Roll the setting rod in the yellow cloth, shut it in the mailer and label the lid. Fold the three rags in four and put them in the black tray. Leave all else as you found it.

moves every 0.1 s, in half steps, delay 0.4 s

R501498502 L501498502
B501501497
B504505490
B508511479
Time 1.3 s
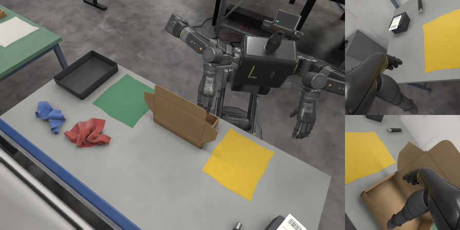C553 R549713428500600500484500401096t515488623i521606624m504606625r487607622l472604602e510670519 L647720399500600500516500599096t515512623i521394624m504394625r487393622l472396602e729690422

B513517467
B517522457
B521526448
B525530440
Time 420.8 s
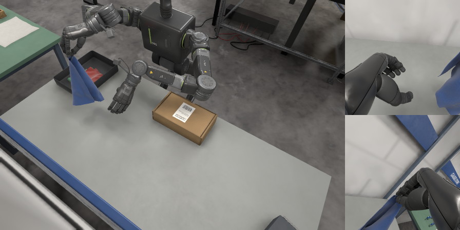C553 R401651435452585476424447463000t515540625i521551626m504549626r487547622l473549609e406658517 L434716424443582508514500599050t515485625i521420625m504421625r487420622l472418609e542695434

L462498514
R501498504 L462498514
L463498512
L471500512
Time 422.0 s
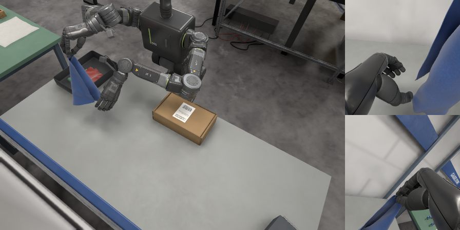C553 R401652435452585476424447463000t515540625i521551626m504549626r487547622l473549609e406658517 L419716429443582508514500599050t515485625i521420625m504421625r487420622l472418609e525695435

L490496501500494500500t500495500i500508500m500507500r500505500l500506500
L483494501500492500500i500507500m500510500
L479494500500488500500t500495500m500505500r500505500l500506500
L477498498500488500500t500495500i500504500m500504500r500505500l500505500
L477498501498490501500r500505500
L478498502498492501500t500498499i500501500m500501500
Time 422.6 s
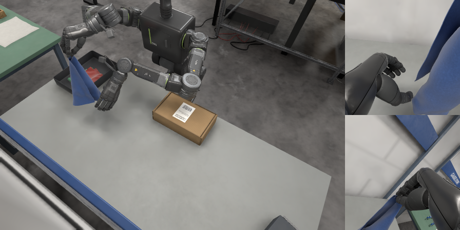C553 R401652435452585476424447463000t515540625i521551626m504549626r487547622l473549609e406658517 L418716428443582507512500599046t515484625i521423625m504423625r487422622l472421609e524694436

L478496502500494500500t500492498i500505499m500503499r500507500l500506500
L477496504500496500500t500497499i500502500m500501500r500503500l500503500
L477496504t500494499i500504499m500501500r500505500l500504500
L481498503500498500500t500503501i500498501m500499501r500497500l500497500
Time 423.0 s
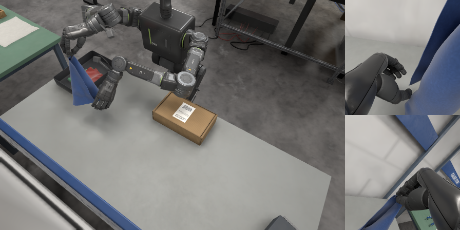C553 R401652435452585476424447463000t515540625i521551626m504549626r487547622l473549609e406658517 L413716428443582503504500600034t515478625i521429625m504430625r487428622l472428609e518693437

L487498503500498500500i500498500
L494498502
hold
hold
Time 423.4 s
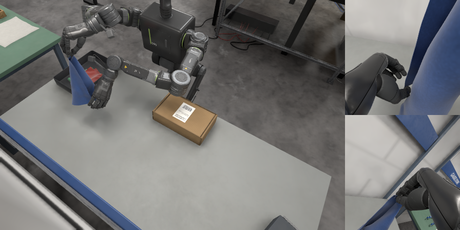C553 R401652435452585476424447463000t515540625i521551626m504549626r487547622l473549609e406658517 L408716428442582501501500600026t515473623i521433625m504431625r487434622l472432609e513693439

hold
hold
hold
hold
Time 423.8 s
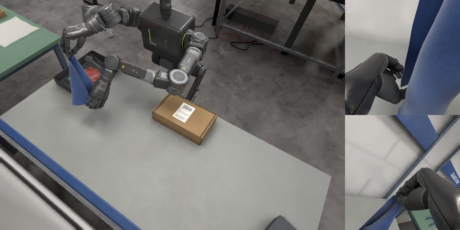C553 R401652435452585476424447463000t515540625i521551626m504549626r487547622l473549609e406658517 L406716428443582500500500600030t515476624i521431625m504431626r487431622l472429609e511693440

hold
hold
hold
hold
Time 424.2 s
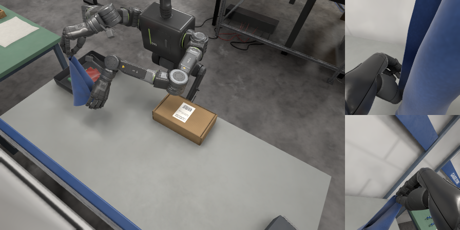C553 R401652435452585476424447463000t515540625i521551626m504549626r487547622l473549609e406658517 L406716428442582500500500600030t515476624i521431625m504431626r487430622l472429609e511693440

hold
hold
hold
hold
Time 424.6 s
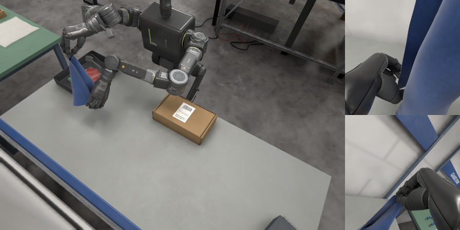C553 R401652435452585476424447463000t515540625i521551626m504549626r487547622l473549609e406658517 L406716428442582500500500600030t515476624i521431625m504431626r487430622l472429609e511693440

hold
hold
hold
hold
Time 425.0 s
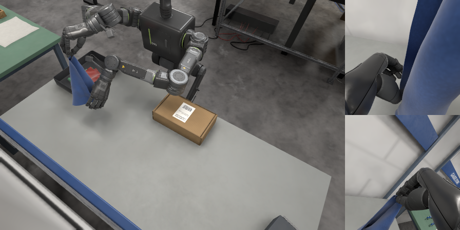C553 R401652435452585476424447463000t515540625i521551626m504549626r487547622l473549609e406658517 L406716428442582500500500600030t515476624i521431625m504431626r487430622l472429609e511693440

hold
hold
hold
hold
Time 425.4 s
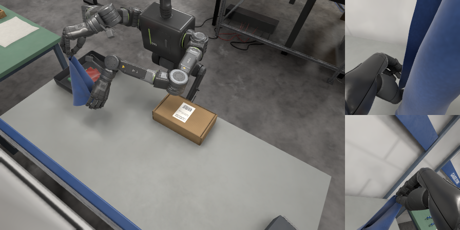C553 R401652435452585476424447463000t515540625i521551626m504549626r487547622l473549609e406658517 L406716428442582500500500600030t515476624i521431625m504431626r487430622l472429609e511693440

hold
L498496501t500497500i500501500m500503500r500503500l501503500
L497496503t500495500i500504500m500505500r500506500l501505500
L494498502t500495500m500506500l500505500
L494498502t500495500i500504500m500506500r500506500l500505500
Lt500496500i500504500m500506500r500506500l500505500
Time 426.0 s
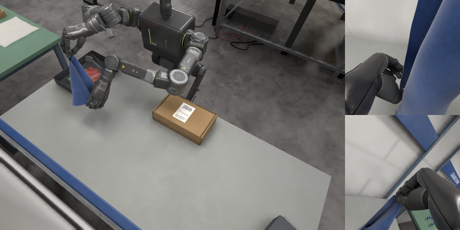C553 R401652435452585476424447463000t515540625i521551626m504549626r487547622l473549609e406658517 L406716428442582500500500600030t515476624i521431625m504431626r487430622l472429609e511693440

Lt500496500i500504500m500506500r500506500l500505500
Lt500496500i500504500m500506500r500506500l500505500
Lt500496500i500504500m500506499r500506500l500505500
Lt500496500i500504500m500506499r500506500l500505500
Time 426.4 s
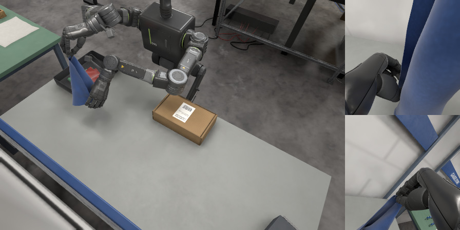C553 R401652435452585476424447463000t515540625i521551626m504549626r487547622l473549609e406658517 L405716428443582500500500600020t515471624i521434625m504437626r487436622l472434609e509693440

Lt500496500i500504500m500505500r500506500l500505500
Lt500496500i500504500m500504500r500506500l500505500
Lt500495500i500504500m500505500r500506499l500505500
Lt499495500i500505500m500505500l500505500
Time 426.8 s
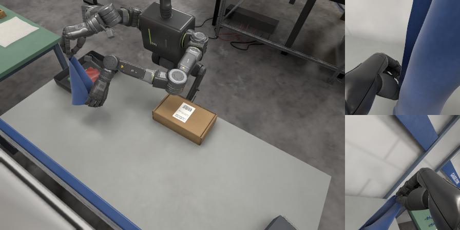C553 R401652435452585476424447463000t515540625i521551626m504549626r487547622l473549609e406658517 L405716428442582500500500600010t515466624i521439625m504444626r487444622l472440609e509693440

Lt499495500i500505500l500505500
Lt499493499i500505500
Lt500495499i500506499
Lt500497498i500507498
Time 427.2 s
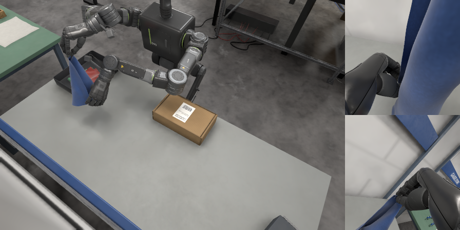C553 R401652435452585476424447463000t515540625i521551626m504549626r487547622l473549609e406658517 L405716428442582500500500600000t516462625i521444625m504449625r487451622l472446609e509693440

Lt501484495i499508497m501507497
Lt502471488i498513494m501509495
Lt504462481i497517491m501511493
Lm501512493
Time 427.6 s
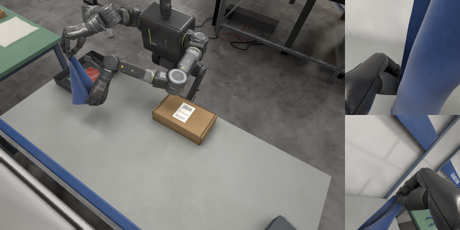C553 R401652435452585476424447463000t515540625i521551626m504549626r487547622l473549609e406658517 L405716428442582500500500600000t515462626i522447626m504450627r487453621l472451609e509693440

hold
Lt503465482i496517492
Lt504469484
Lm503509495
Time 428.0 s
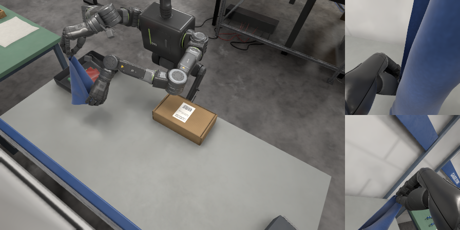C553 R401652435452585476424447463000t515540625i521551626m504549626r487547622l473549609e406658517 L405716428442582500500500600000t516461625i522448626m504450627r487453621l472451609e509693440

hold
Li497518492
hold
hold
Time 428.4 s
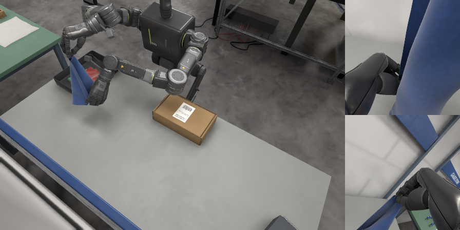C553 R401652435452585476424447463000t515540625i521551626m504549626r487547622l473549609e406658517 L405716428442582500500500600000t515456624i523448626m502453625r487453621l472451609e509693440

hold
hold
hold
hold
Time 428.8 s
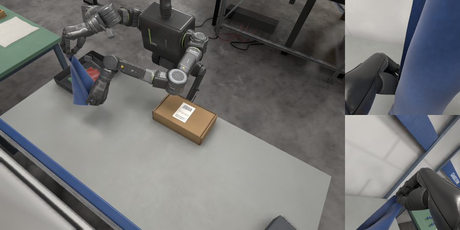C553 R401652435452585476424447463000t515540625i521551626m504549626r487547622l473549609e406658517 L405716428442582500500500600000t515456624i521447626m502453626r487453621l472451609e509693440

hold
hold
hold
hold
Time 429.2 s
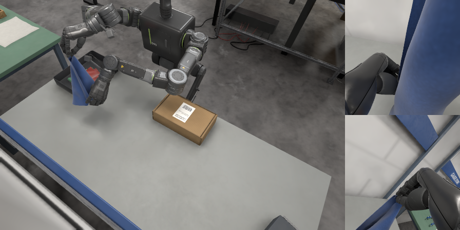C553 R401652435452585476424447463000t515540625i521551626m504549626r487547622l473549609e406658517 L405716428442582500500500600000t515456624i521447626m502453626r487453621l472451609e509693440

R497498505502496499500 L510492497497502497500
R489498509503494497500 L521486490495506494500
R483498514505490496500e475498521 L533478483492510491500
R482498515506486495500 L540474479491512486500
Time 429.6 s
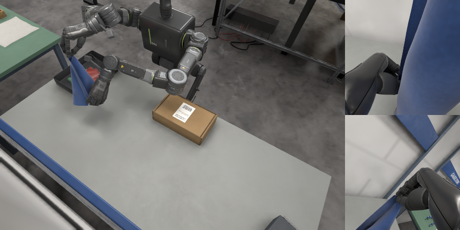C553 R401652435452585476424447463000t515540625i521551626m504549626r487547622l473549609e406658517 L405716428442582500500500600000t515456624i521447626m502453626r487453621l472451609e509693440

R480500517506484495500 L542470478490514485500e534472490
R480502517505484493500 L540472479490516485500e532472491
R480504514505486493500 L539470481490516485500i499520491
R483502514506486495500 L536472483490514485500
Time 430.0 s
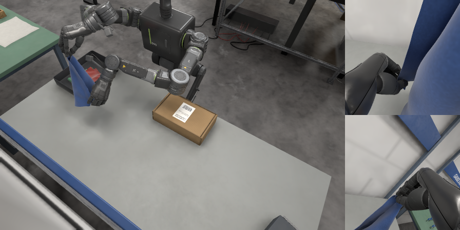C553 R399652436455586476425449458000t515540625i521551626m504549626r487547622l473549609e403658519 L409714426446584500504503600000t515455624i521447626m502453626r487453621l472451609e513691439

R485506513506484495500 L533470483490514485500
R485508513506484495500 L531472484490514485500t505470484
R485512513508484494500t505534483 L530472486488514486500
R486514512506484495500 L530472486488514486500
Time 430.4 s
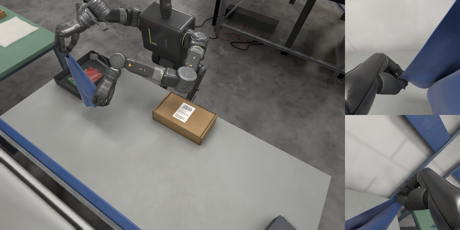C553 R395653439461589475428454448000t515541625i521551626m504549626r487547622l473549609e397660524 L418708421455589499515509598000t515455624i520447626m502453626r487453621l472451609e520686437

R488514510505484493500 L527470485490514485500
R489516509505486493500 L525472487490514485500
R489516509506486495500 L525472489489516483500
R492516509506484495500 L525472489489516483500
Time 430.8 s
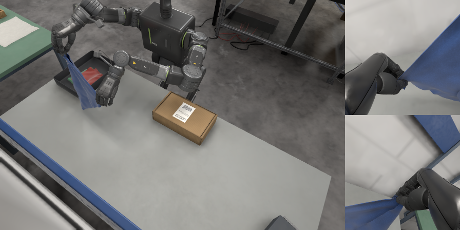C553 R392655441467591476433459438000t514541625i521551626m504549626r487547622l473549609e391662528 L424703417465594496526514595000t514455624i520446626m502453626r487453621l472451609e525682436

R494518508506484495500 L522472489490514485500
R492520506506484495500 L521470490490514485500
R492522506506484495500 L521470490490514485500e511478504
R492522506506486495500 L519470492488514486500e509476505
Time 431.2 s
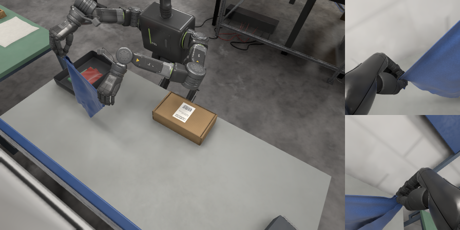C553 R390659442474594476438465430000t514541625i521551626m504550626r487547622l473549609e387666530 L430698414475596492538517591000t514455624i520446626m502453626r487453621l472451609e528678437

R494524505506486495500 L519472492490514485500
R495524504506484495500 L518468493490514485500
R497530503508484494500 L516470494490514485500
R497530503508486494500 L516466494488514486500
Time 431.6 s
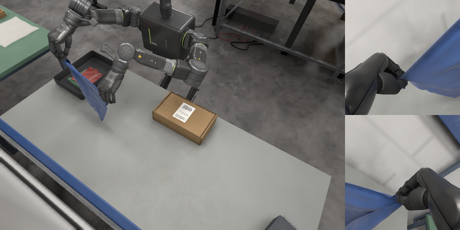C553 R388664443481595477446470421000t514541625i521551626m504550626r487547622l473549609e384670533 L434692412484598487550519585000t515454623i520446626m502453626r487453621l472451609e530674437

R497530503506486495500 L515466496490514485500
R498530501506486495500 L513466497490514485500
R500526503505488496500 L509470498491510489500
R498520504503492497500 L509478498494506492500
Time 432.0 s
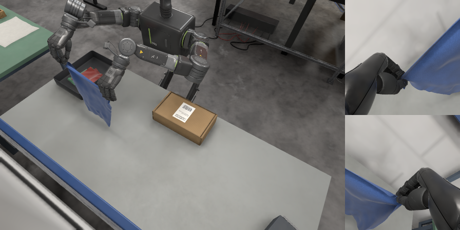C553 R388670444487597480454476415000t514541625i521551626m504550626r487547622l473549609e381674534 L438686410493598481560519577000t515454623i520446626m502453626r487453621l472451609e531670438

R498510504503496500500 L507486499496504495500
R497502503
hold
hold
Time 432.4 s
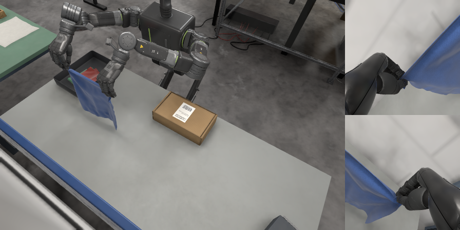C553 R388676443493598483462481410000t514541625i521551626m504550626r487547622l473549609e380678535 L440679409501597475569518570000t515454623i520446626m502453625r487453621l472451609e530666440

hold
hold
hold
hold
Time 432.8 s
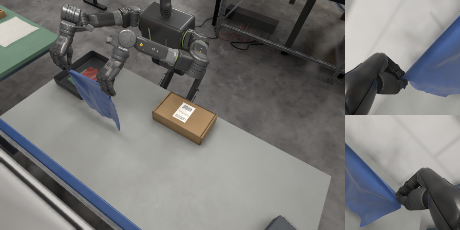C553 R389677443494598483464482408000t514541625i521551626m504550626r487547622l473549609e379679535 L440678409502596473571517568000t515454623i520446626m502453625r487453621l472451609e530665440

hold
hold
hold
hold
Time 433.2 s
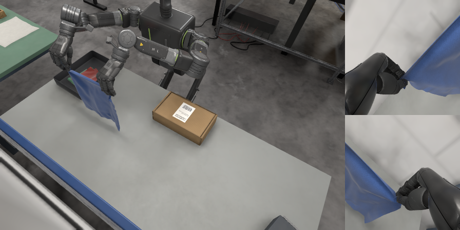C553 R389678443494598483464482408000t514541625i521551626m504550626r487547622l473549609e379679535 L440678409502596473571517568000t515454623i520446626m502453625r487453621l472451609e530665440

hold
hold
hold
hold
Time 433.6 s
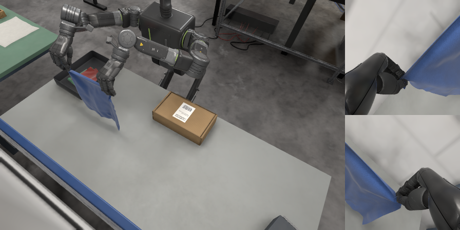C553 R389678443494598483464482408000t514541625i521551626m504550626r487547622l473549609e379679535 L440678409502596473571517568000t515454623i520446626m502453625r487453621l472451609e530665440

hold
hold
hold
hold
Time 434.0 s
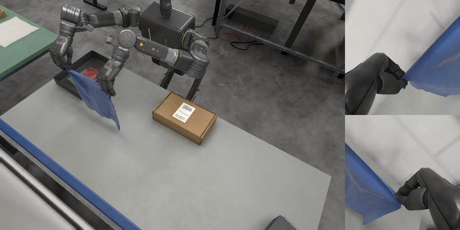C553 R389678443494598483464482408000t514541625i521551626m504550626r487547622l473549609e379679535 L440678409502596473571517568000t515454623i520446626m502453625r487453621l472451609e530665440

hold
hold
hold
hold
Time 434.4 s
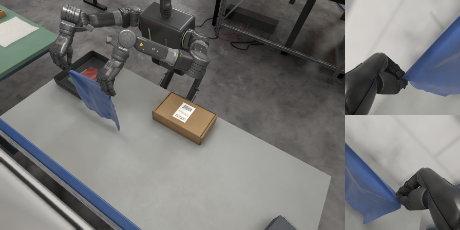C553 R389678443494598483464482408000t514541625i521551626m504550626r487547622l473549609e379679535 L440678409502596473571517568000t515454623i520446626m502453625r487453621l472451609e530665440

hold
hold
hold
hold
hold
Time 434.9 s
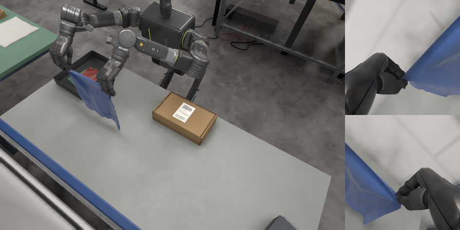C553 R389678443494598483464482408000t514541625i521551626m504550626r487547622l473549609e379679535 L440678409502596473571517568000t515454623i520446626m502453625r487453621l472451609e530665440

hold
hold
hold
hold
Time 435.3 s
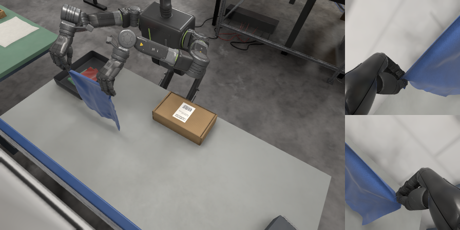C553 R389678443494598483464482408000t514541625i521551626m504550626r487547622l473549609e379679535 L440678409502596473571517568000t515454623i520446626m502453625r487453621l472451609e530665440

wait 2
R492502496500500500500 L499502490501500502500
R488506489500498500500 L494504484501502504500
R485512479498498501500 L486512478502504506500
R482516473497496503500 L482516473504504507500
R484520474497496503500 L484520474504506507500
R485522479497496503500 L488520479502506509500
R488526486e497512503 L491524484501504507500
R491532489 L493530485e502516496
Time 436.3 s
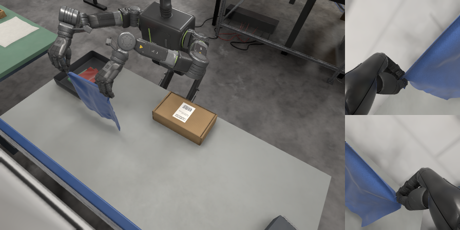C553 R387679441494598482465481408000t514541625i521551626m504550626r487547622l473549609e380680534 L438679407500597474572518567000t515454623i519446626m502453625r487453621l472451609e529667440

R491534492 L495536488
R492536494 L496536493
R498530501 L502532499501500502500
R506524510501500502500 L508522509
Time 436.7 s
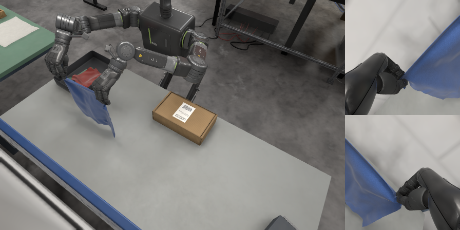C553 R384684435494598480468479407000t514541625i521551626m504550626r487547622l473549609e380683533 L434684402495597476574520564000t515454623i519446626m502453625r487453621l472451609e528671438

R514518522503500500500 L516516523
R520516533 L523514530502498499500
R522512536 L525512533
R521512534503500500500 L524512535502500499500
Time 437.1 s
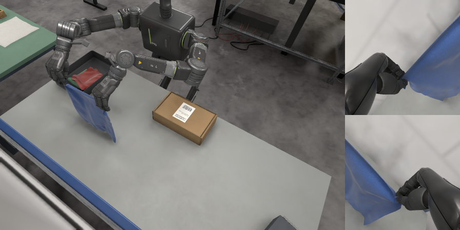C553 R383691434494598480468479408000t514541625i521551626m504550626r487547622l473549609e379687534 L433691400494597476574520564000t515454623i519446626m502453625r487453621l472451609e529674437

R520516533504500499500 L524514532503500497500
R519516531 L522514529
R519514531 L522514529
R520514533504500499500 L520514530503500500500e520500499
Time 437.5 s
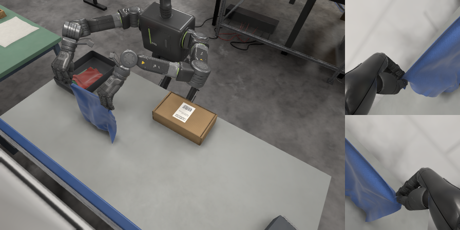C553 R387694439494598481468480407000t514541625i521551626m504550626r487547622l473549609e377689538 L437695406495597476574520564000t515454623i519446626m502453625r487453621l472451609e533676436

R519516531 L522514529504500499500
R517514530504500499500 L522512529
R515512527 L518512524
R511508519e496498511 L514508517502498499500
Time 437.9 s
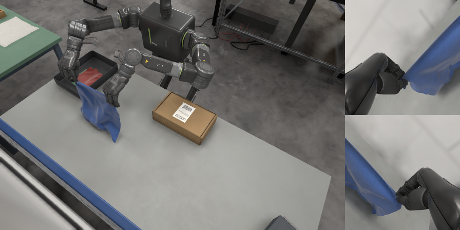C553 R391698445494598482469481407000t514541625i521551626m504550626r487547622l473549609e375692541 L441698412496597477574518564000t515454623i519446626m502453625r487453621l472451609e538677436

R506504510 L509504511
hold
L503500500500500500500
L502498499
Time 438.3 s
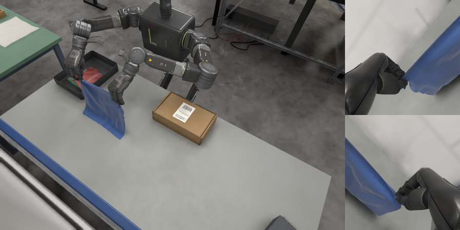C553 R394701451495599484469483406000t514541625i521551626m504550626r487547622l473549609e373694544 L445701418497598479575516564000t515454623i519446626m502453625r487453621l472451609e541677436

hold
hold
hold
hold
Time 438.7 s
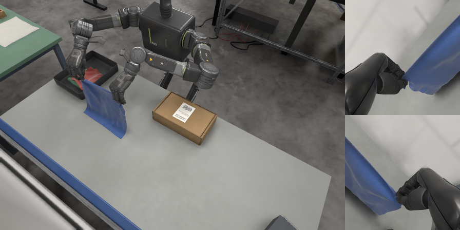C553 R395701452495599484469484406000t514541625i521551626m504550626r487547622l473549609e373693546 L446702419498598479575515565000t515454623i519446626m502453625r487453621l472451609e542677436

hold
hold
hold
R503502510 L506502508
